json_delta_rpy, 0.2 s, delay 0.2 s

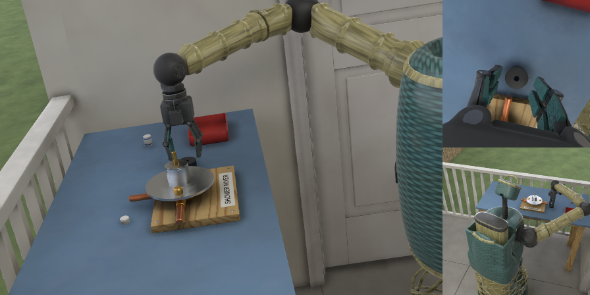R 760 -134 57, 0 1 -100, -98 -22 0, 64. Base. Camera 163 1272 702, 30 -87 -39, -95 -27 -15

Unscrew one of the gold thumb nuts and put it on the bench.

{"arm": {"position": {"x": -6.9, "y": 24.6, "z": 27.5}, "rotation": {"roll": 0.0, "pitch": 0.4, "yaw": -20.5}, "grip": 0.27}}
